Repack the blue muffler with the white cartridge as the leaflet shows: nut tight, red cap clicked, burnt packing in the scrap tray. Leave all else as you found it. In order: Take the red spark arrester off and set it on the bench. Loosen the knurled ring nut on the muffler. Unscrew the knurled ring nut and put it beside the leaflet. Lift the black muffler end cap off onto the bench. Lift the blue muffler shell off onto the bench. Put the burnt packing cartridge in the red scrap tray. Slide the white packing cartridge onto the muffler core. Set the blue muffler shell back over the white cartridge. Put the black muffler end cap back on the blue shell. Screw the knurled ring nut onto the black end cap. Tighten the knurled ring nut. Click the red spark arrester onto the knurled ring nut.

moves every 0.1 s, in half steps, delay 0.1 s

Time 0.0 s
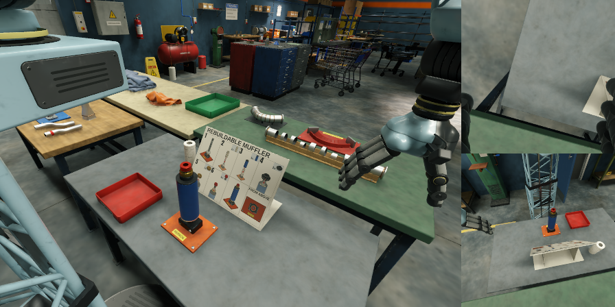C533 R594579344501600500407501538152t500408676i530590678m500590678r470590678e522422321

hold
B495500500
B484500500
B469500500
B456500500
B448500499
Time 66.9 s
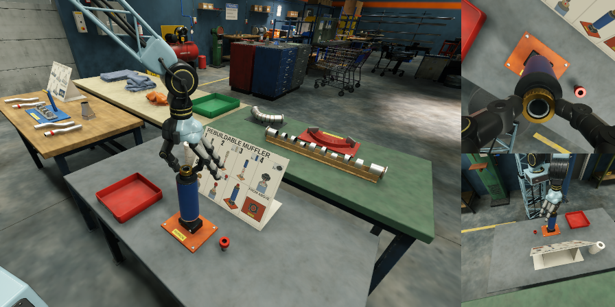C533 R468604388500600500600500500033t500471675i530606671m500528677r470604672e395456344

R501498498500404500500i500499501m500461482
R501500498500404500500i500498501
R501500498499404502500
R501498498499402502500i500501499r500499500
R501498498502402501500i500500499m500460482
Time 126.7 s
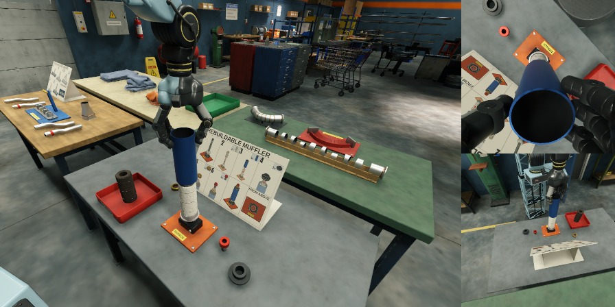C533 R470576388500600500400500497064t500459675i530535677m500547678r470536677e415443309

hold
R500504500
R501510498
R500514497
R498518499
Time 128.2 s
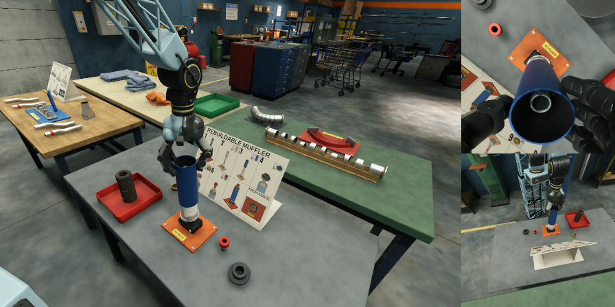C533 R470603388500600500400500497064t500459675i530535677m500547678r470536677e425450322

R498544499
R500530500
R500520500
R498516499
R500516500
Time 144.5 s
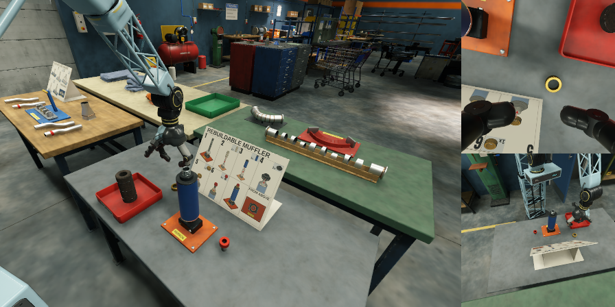C533 R447633432500600499414500551048t500463658i530624657m500535660r470625657e419476363

R481596538501522498500
R485590529503520500500
R490582520503518500500
R497562510503514500500
R499542504503510500500
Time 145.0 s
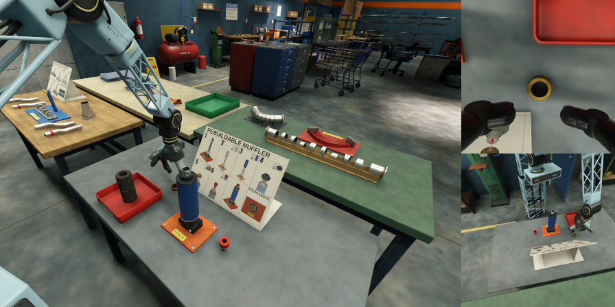C533 R442658441500600499426501567048t500463658i530624657m500535660r470625657e417495378

R500520500
hold
hold
R500512500
R500528497
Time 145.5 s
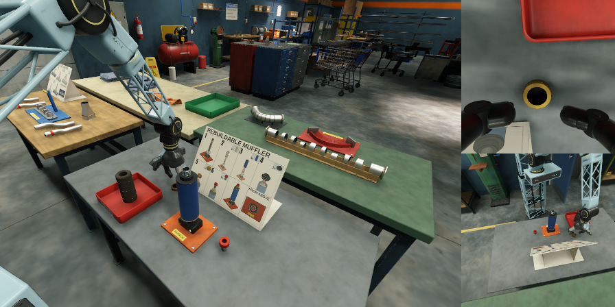C533 R442663442500600500429500570048t500463658i530624657m500535660r470625657e418499381

R500540497
R501542498
R500536500
R500526500t500501500m500498500
R500514500t500505500m500495500
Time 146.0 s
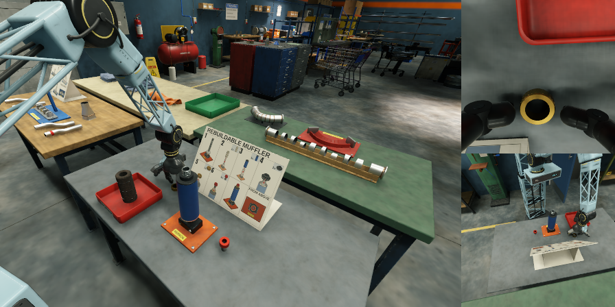C533 R442673442500600500429500570048t500463658i530624657m500535660r470625657e419506384

R501506498t500508500m500491500
Rt500509500m500495500
Rt500503500m500495500
Rt500501499i500500501m500497499
Rt500504498i500497503m500491496r500496503
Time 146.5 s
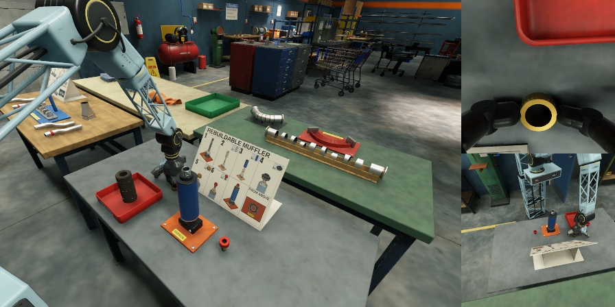C533 R442675442500600500429500570037t500469658i530624657m500529660r470625657e420508385

Rt500508497i500493506m500486494r500492506
Rt500509497i500493506m500485494r500490508
Ri500492506r500493506
Rt500509496i500492506r500494505
R501498498i500492506r500494504
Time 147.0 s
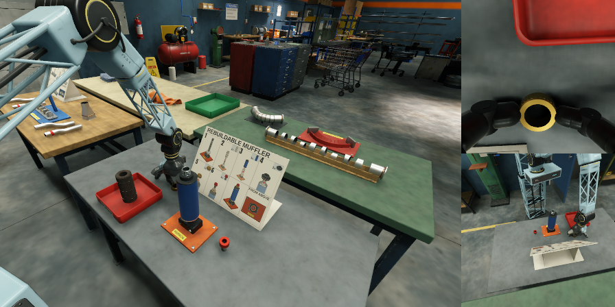C533 R442675442500600501429499570035t500469658i530618663m500527659r470615665e420507384

R500486500498498499500i500492505
R500468500498496499500i500492505m500485494r500495504
R502440501498490499500i500492505e483458482
R503412500498482499500i500492505
R507394498498476499500i500492505
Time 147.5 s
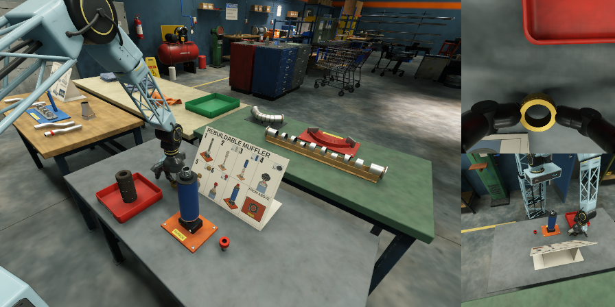C533 R442668442500600501426500567034t500470657i530606670m500528660r470607671e419502382

R512390497497476500500
R517388498499476502500i500496502r500499500
R518390496499474502500
R523390493500474500500r500498501
R523390493500474500500i500499500r500495503e503442447
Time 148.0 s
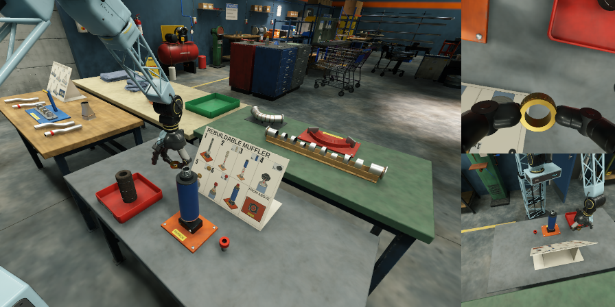C533 R446639441500600501412500548034t500470657i530598675m500528660r470607671e420483368

R527390491497474500500i500499500r500494503
R529390492497476500500
R533392490499476502500i500498501r500497502
R534394486499474502500r500496502
R535394484500474500500
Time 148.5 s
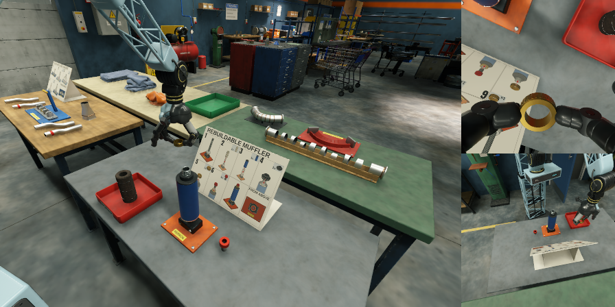C533 R453609438500600500403500526034t500470657i530596676m500528660r470601674e422468353

R535394484500476500500r500499500
R536396480500476500500r500499500
R537398475499474502500r500498500
R537398471497474500500e496470452
R537398468497476500500e492472454
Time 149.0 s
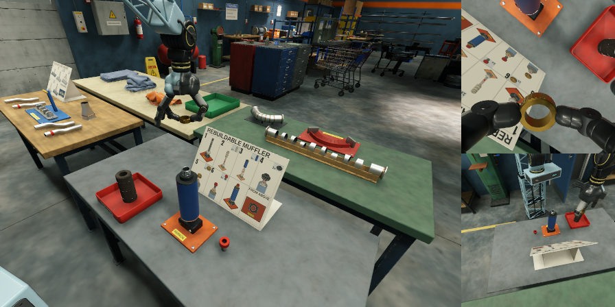C533 R462581432500600501400500502034t500470657i530594677m500528660r470597675e424457337

R534402463500476500500
R534404456500474500500
R530408445499474502500
R525418434499476502500
R515442421500476500500
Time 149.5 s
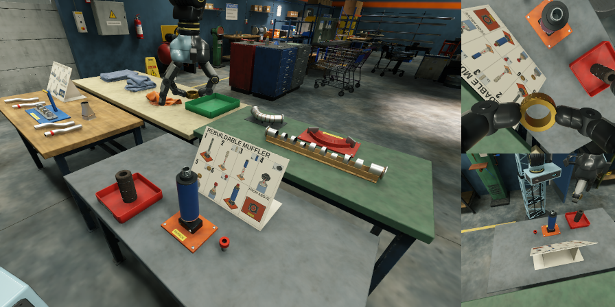C533 R472554421500600501403500478034t500470657i530594677m500528660r470595676e422449322

R505468411498476499500
R494512412497478500500
R488552420499478502500
R487582435499476502500
R485594448500474500500
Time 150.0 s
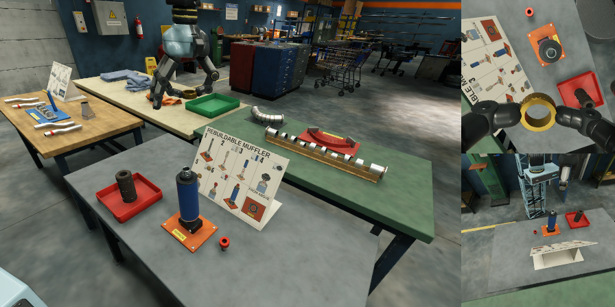C533 R472552399500600501410500457034t500470657i530594677m500528660r470595676e416442306

R487604465498474499500
R489606474498476499500
R493608482500476500500
R495606486502476501500
R496600489500476500500
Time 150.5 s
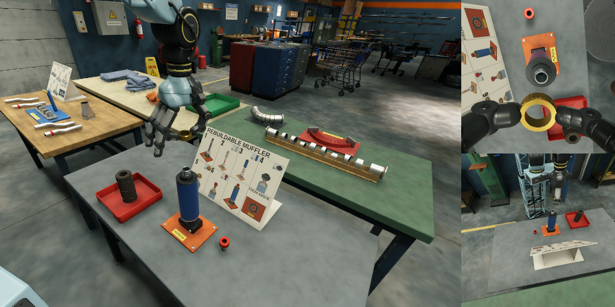C533 R469580389500600500423500436034t500470657i530594677m500528660r470595676e420444309

R496588495500480500500
R497564498500486500500
R500540500501490498500e527514511
R500518500e518506499
hold
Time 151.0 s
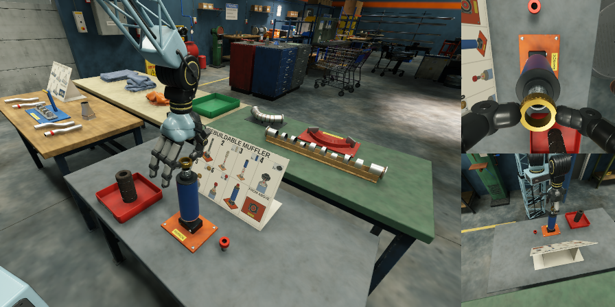C533 R469601388500600500435500424034t500470657i530594677m500528660r470595676e430449316

hold
hold
R501500498
R502504497
R501506498e515504497
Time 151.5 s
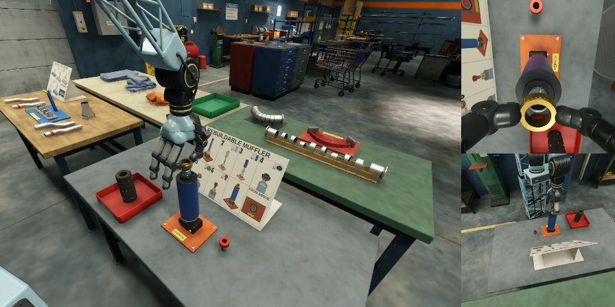C533 R469601388501600500435501424034t500470657i530594677m500528660r470595676e431449316

R501508498e519504495
R501510498
R499510502
R499510502
R500510500e513506500
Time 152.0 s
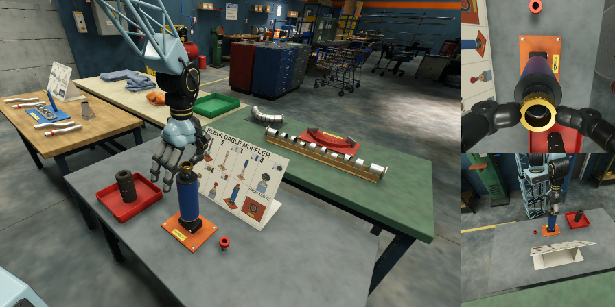C533 R469604388500600500435500424034t500470657i530594677m500528660r470595676e434451316

R500512497e517506498
R501512498e517506498
R500510500e514506501
R500510500e509506502
R501510498e506506505
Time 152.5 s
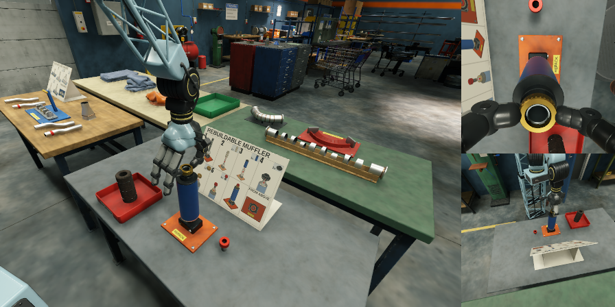C533 R469607388501600500435500424034t500470657i530594677m500528660r470595676e438452316

R500498500
R501498498
hold
hold
hold
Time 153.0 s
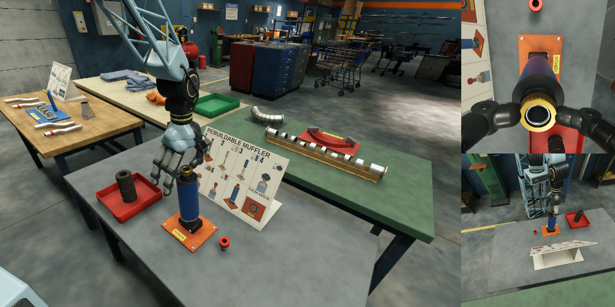C533 R469607388501600500435500424034t500470657i530594677m500528659r470595676e438452317

hold
R501500498500540500500
R502500497500580500500t500513495i500501499m500479490
R501500498500596500500t500515494m500476487
R501500498500598500500m500475487
R502500497500598500500m500475488
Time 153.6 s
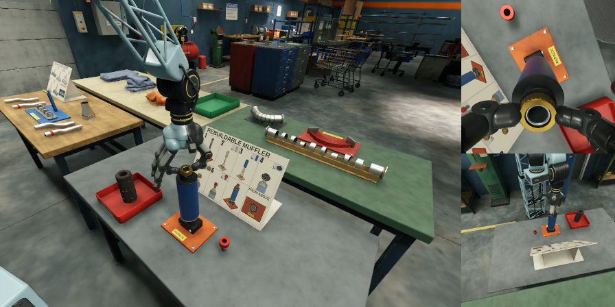C533 R469608388500600500405500470034t500470657i530595676m500527659r470595676e434452319

R502500497500596500500r500499501
R502500497500596500500
R501500498500596500500
R501500498498596499500t500514495i500499501m500476489
R501500498498596499500
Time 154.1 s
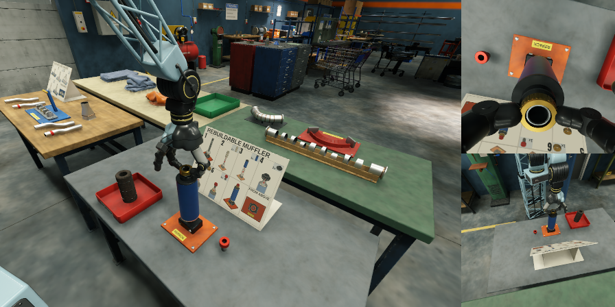C533 R469608388500600500417500556034t500471657i530595676m500528659r470595676e427451324

R501500498500596500500e467500523
R501500498500596500500
R501500498500596500500
R501500498500596500500t500512495m500477490
R501500498500594500500
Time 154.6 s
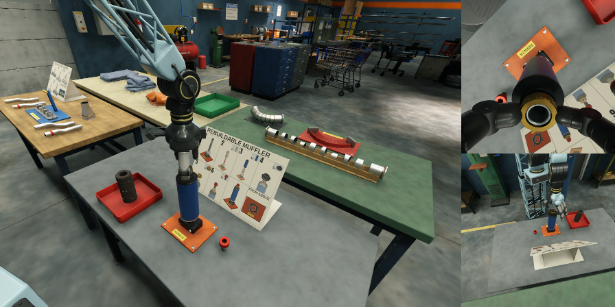C533 R469607388500600500494500600034t500471658i530594677m500528659r470594676e419451330

R501500498498594499500m500478490
R501500498500596500500
R501500498500596500500
R501500498499594502500
R501500498499594502500
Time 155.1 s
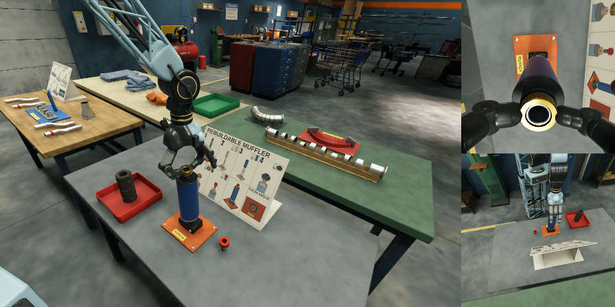C533 R469608388500600500574500567034t500471658i530594677m500528660r470594676e412453335

R501500498500598500500e464512528
R501500498498600499500
R501500498498600499500
R503500500500598500500
R503500500500598500500
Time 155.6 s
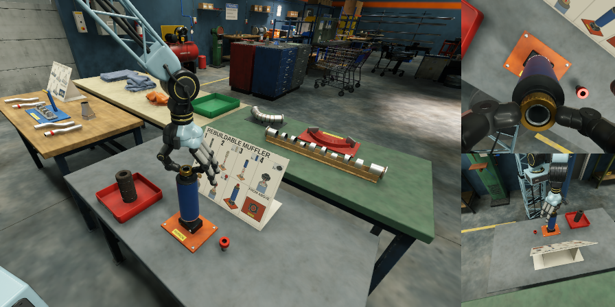C533 R469608388500600500598500480034t500470658i530594677m500527660r470594676e402456342

R501500498500600500500
R501500498500600500500m500480491
R503500500500600500500
R503500500498600499500e454528540
R503500500498598499500t500512495m500481491
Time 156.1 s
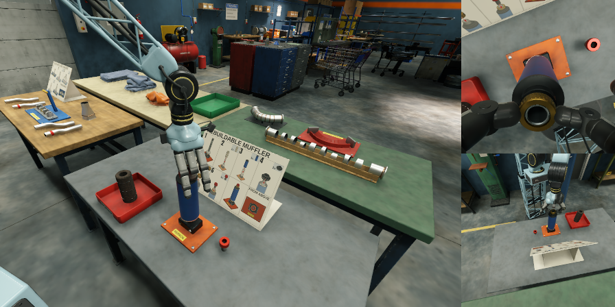C533 R469608387500600500541501409034t500470658i530594677m500527660r470594676e393460349

R503500500500598500500
R503500500500596500500
R503500500500594500500
R503500500500594500500e457542540
R504500498500594500500
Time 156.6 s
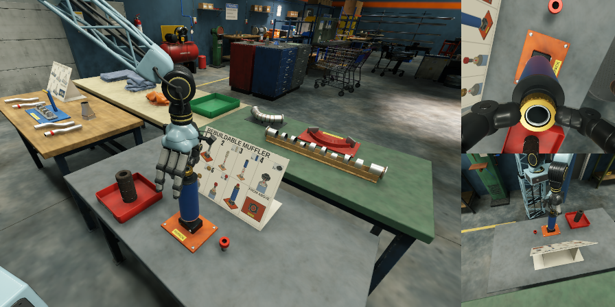C533 R468608388500600501453501412034t500470658i530594677m500527660r470594676e381468359

R503500500497594500500
R504500498499588502500t500509497m500485494
R504502498500564500500t500503499m500495498
R504500498500536500500t500499500m500499500
R504500498500516500500m500499500
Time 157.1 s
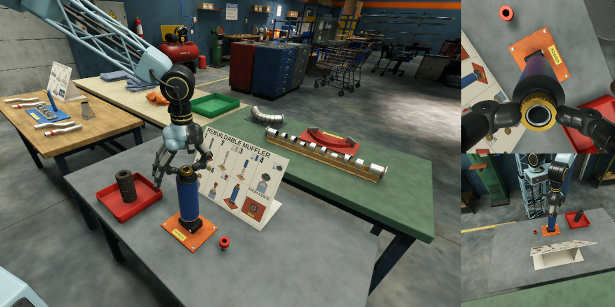C533 R469608388501600500406501467035t500470658i530594677m500529660r470594676e371479368

Rt500498500m500499500
R501502498m500499500
Rt500496500m500501499
Rt500494501i500510495m500505499r500510495
Rt500495500i500517491m500505499r500519490
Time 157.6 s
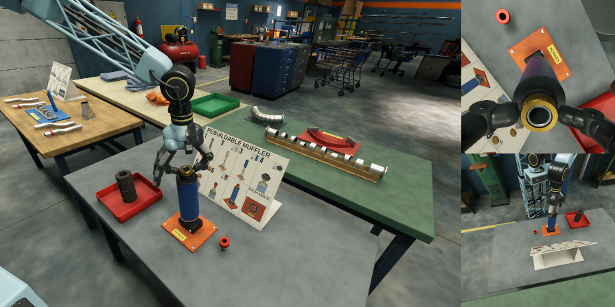C533 R469608387501600500404501471041t500467658i530595677m500531660r470595676e371480369

Rt500497500i500521487r500523486
R500500500499476502500i500519487m500501500
R500500500500438500500i500513490r500510492
R500500500500414500500i500509493r500508493
R498500499500406500500e534462468
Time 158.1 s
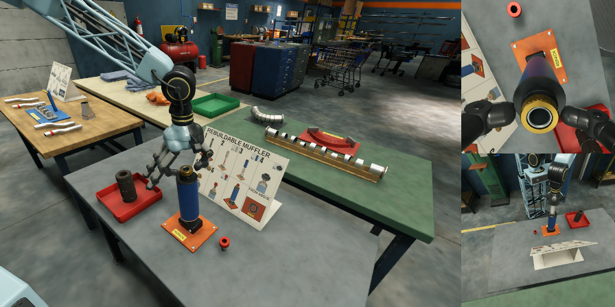C533 R469608387500600500417500444048t500463658i530621661m500535660r470619662e374477367

R500500500500406500500i500503497
R500500500502406501500r500502498
R500498500502406501500r500501499
R500498500500406500500
R499500502500406500500
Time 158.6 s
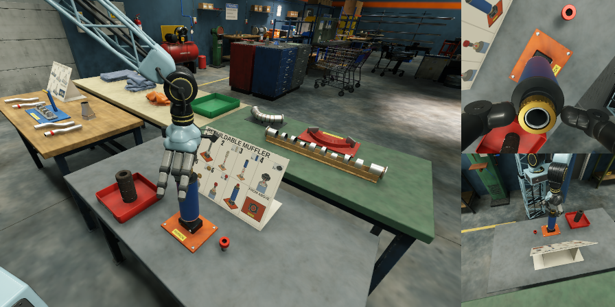C533 R469608387500600500493500400048t500463658i530624657m500535660r470624657e384466357

R500500500500404500500
R501498498500402500500e537476468
R498498499502402501500
R498500499502402501500
R501500498500402500500
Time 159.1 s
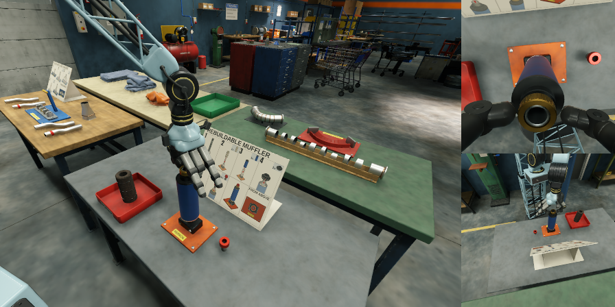C533 R469608387500600500575500434048t500463658i530625657m500535660r470624657e395459348

R500500500500402500500
R499500502502400501500e532488474
R500500500502400501500
R500500500502402501500
R501498498500402500500
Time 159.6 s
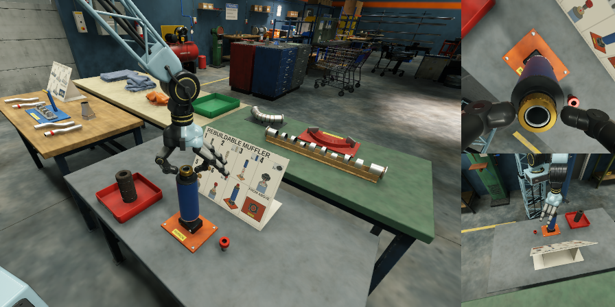C533 R469608388500600500597500523048t500463658i530625657m500535660r470624657e405455341

R501500498500402500500
R498500499500404500500
R498500499500406503500
R500500500500406503500
R502500501502406501500
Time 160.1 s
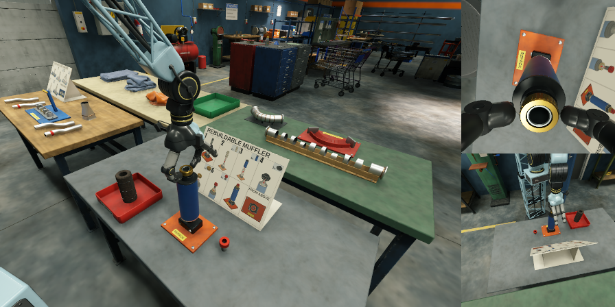C533 R469608387500600500540500591048t500463658i530625657m500535660r470624657e414453334

R500500500500406500500
R500498497500406500500
R500500500502406501500
R500500500502406501500e525498484
R501500498500406500500
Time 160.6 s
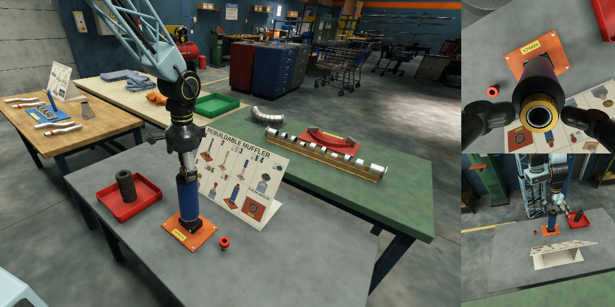C533 R469608387500600500453500588048t500463658i530625657m500535660r470624657e422452328

R500500500500406500500
R500500500502406501500
R500500500502406501500
R500500500500406500500
R500502500500406500500
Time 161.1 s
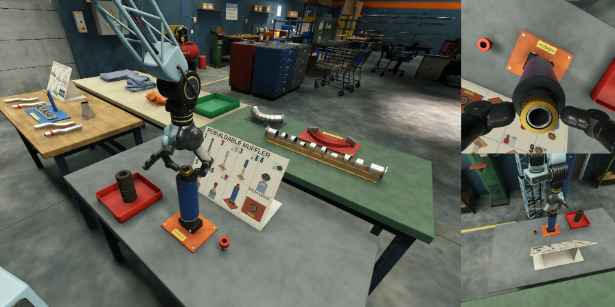C533 R469608387500600500402500518048t500463658i530625657m500535660r470624657e429451323

R500502500500406503500
R501500498500406503500e526504482
R500498500502406501500m500499500
R499498502501424498500t500503500m500496500
R500500500500452500500t500505500m500495500
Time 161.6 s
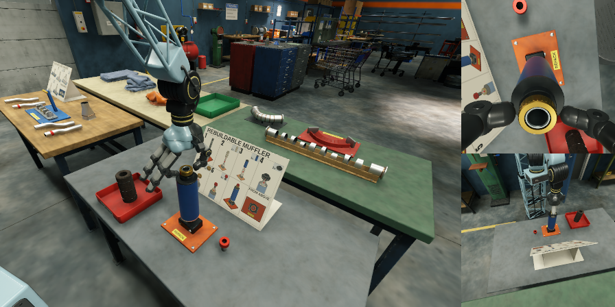C533 R469608387500600500424500435048t500463658i530625657m500535660r470624657e437452318

R500502500500478500500t500504500
R500500500500492500500m500495501
Rt500505500m500495501
R500500500t500506500m500495500
Rt500508497i500497503m500489495r500497503
Rt500514493i500493506m500478488r500494505
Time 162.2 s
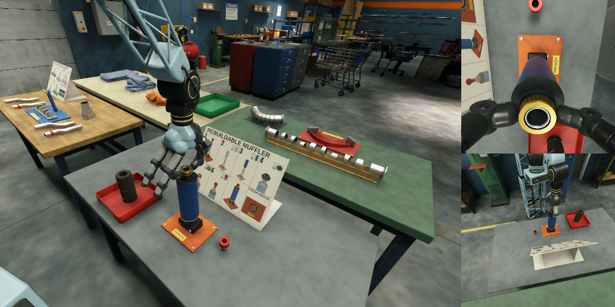C533 R469608387500600500436500424037t500468659i530625657m500529661r470624657e439453317

R500500500500510500500t500517491i500493506m500472484r500493506
R500500500500544500500i500492506m500473485r500492506
R498498499500578500500t500517492i500492506m500473486r500492506
R498498499500594500500t500516493i500492506r500492506
R500498500500596500500i500492505m500475488r500492505
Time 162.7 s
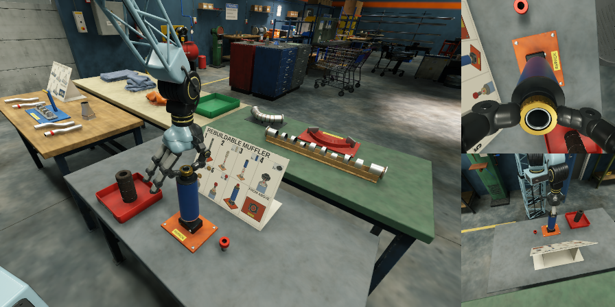C533 R469609387500600500415500447033t500470657i530615665m500527659r470615664e436453319

R500498500498596499500t500515494i500492505r500492505
R500498500498596499500t500514494i500492505m500476489r500492505
R500498500498594499500i500492505m500477489r500492505
R500498500498594499500t500513494i500492504r500492504
R503500500500594500500m500479490r500494503
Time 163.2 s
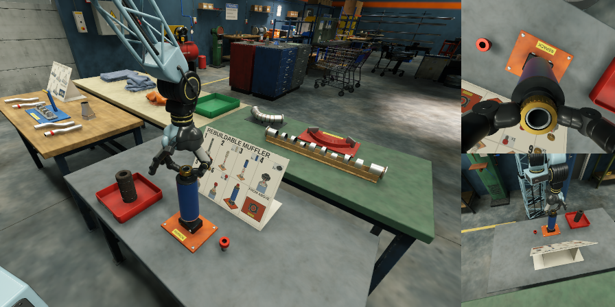C533 R469609387500600500406500534034t500471658i530603672m500528660r470603672e429452324

R503500500500596500500t500512495i500496502r500495502e467500523
R503498500498596499500i500496502m500479491r500496502
R503500500498594499500
R503500500498594499500
R503500500498594499500
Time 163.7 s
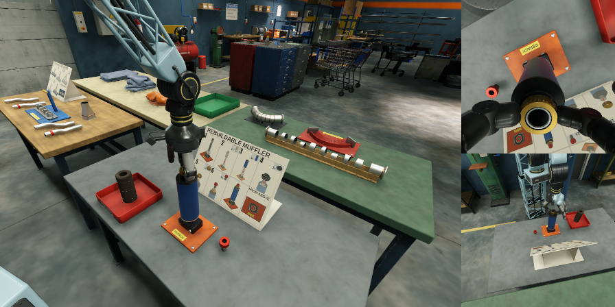C533 R468609388500600500469500595034t500471658i530595676m500528660r470595676e421452329

R504500498500594500500
R504500498500596500500
R504500498498596499500
R504500498497596500500
R504500498500598500500
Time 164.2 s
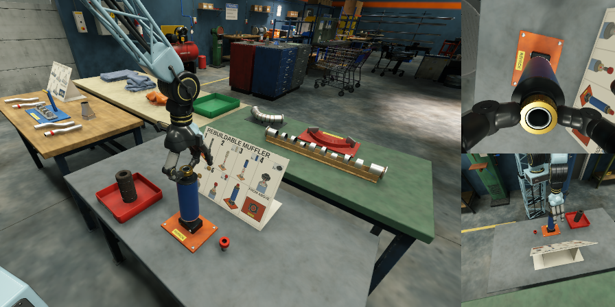C533 R468609388500600500555500583034t500471658i530595677m500528660r470595676e413453335

R504500498500598500500
R504500495500598500500e465510529
R504500495499600502500
R502500497500600500500m500481491
R502500497498600499500t500512495
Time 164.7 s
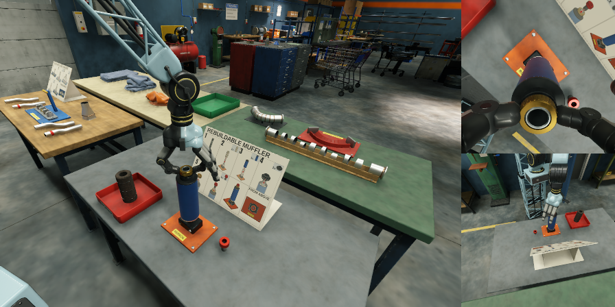C533 R469609388500600500600500505034t500470658i530595677m500528660r470595676e404455342

R501500496500600500500
R501500496500600500500
R501500496500598500500
R501500496497598500500
R501500496500600500500e455530536
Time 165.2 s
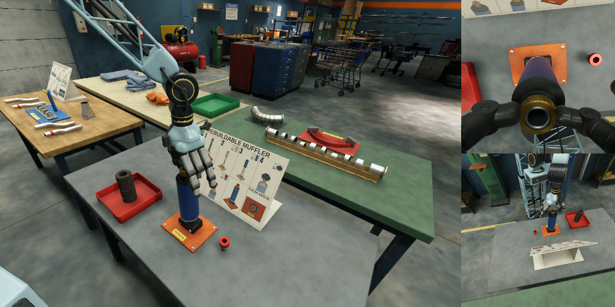C533 R469609388500600500562500422034t500470658i530595677m500527660r470595676e394460349

R500500497500600500500
R500500497498598499500
R501500498498596499500
R501500498500594500500
R501500498500594500500
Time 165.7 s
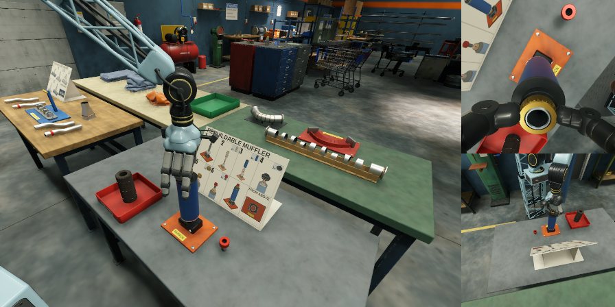C533 R469609388500600500474500403034t500470658i530595677m500528660r470595676e382468359

R501500498500594500500
R500500500500592500500e462544536
R502500501499582502500t500508497m500487495
R502498501499558502500t500502499m500496499
R503498500500532500500t500499500m500499500
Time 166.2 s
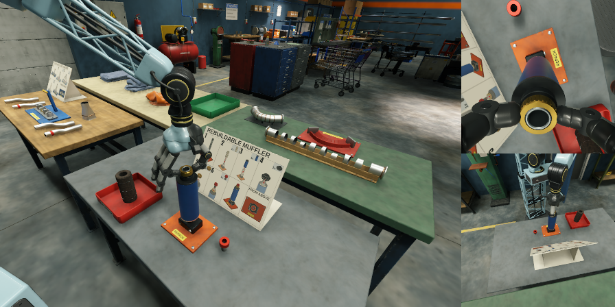C533 R469609387500600500410500457034t500470658i530595677m500528660r470595676e373479368

R503500500500514500500m500499500
Rt500499500m500499499
Rt500498500m500500499
Rt500495500m500502499
R500500500t500494500i500512493m500504499r500512494
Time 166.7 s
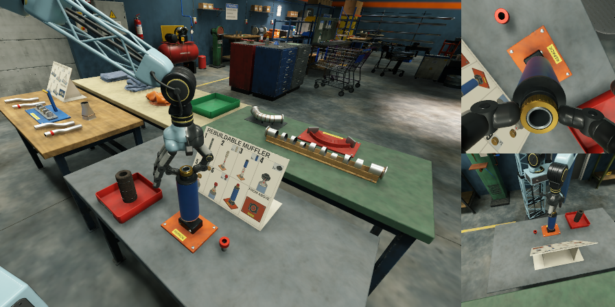C533 R469609387500600501404500472039t500469658i530595677m500531661r470595676e371480369

Ri500517491m500505499r500517491
R500500500500496500500i500520488m500503500r500517490
R500500500500468500500t500499500i500516489m500501500r500516489
R500500500500432500500i500513490r500513490
R500500497500412500500i500509492r500511491
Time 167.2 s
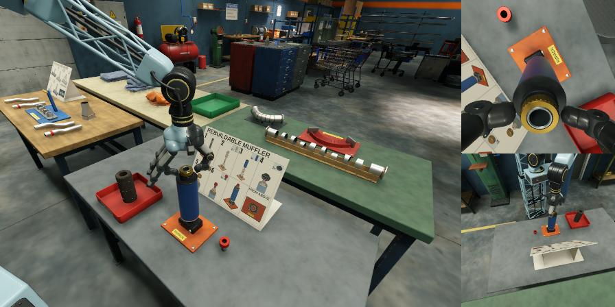C533 R469609388500600500407500462049t500463658i530615665m500535660r470613666e372479368

R498500499500406500500i500506495e532464469
R500500500500406500500m500499500
R499500502500406500500
R500498500500406500500r500501499
R500498500500406500500
